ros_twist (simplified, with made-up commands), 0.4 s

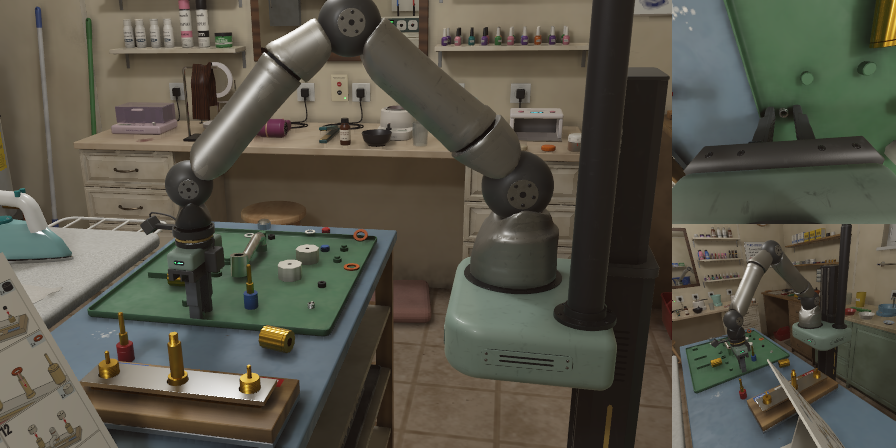R 558 156 17, 0 0 -100, -5 -100 0, 26. Base. Camera 48 1176 538, 24 -92 -32, -97 -24 -3

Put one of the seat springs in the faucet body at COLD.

twist: {linear: {x: 0.000, y: 0.000, z: 0.000}, angular: {x: 0.00, y: 0.00, z: 0.00}}
gripper: {position: 0.009}
cmd_vel: {linear: {x: 0.000, y: 0.000}, angular: {z: 0.000}}
